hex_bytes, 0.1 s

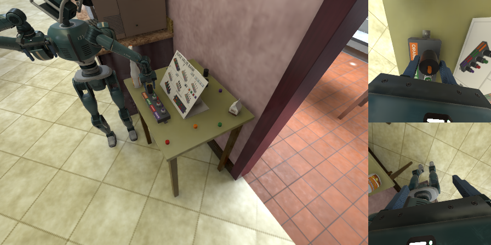R -804 547 919, 0 100 1, -94 0 -33, 110. L -239 819 972, 0 100 1, 94 0 34, 50. Base. Camera 907, 1 78 62, 100 -1 0

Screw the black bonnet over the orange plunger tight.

8008008008008008000008038047FE80480257A8BC800800800
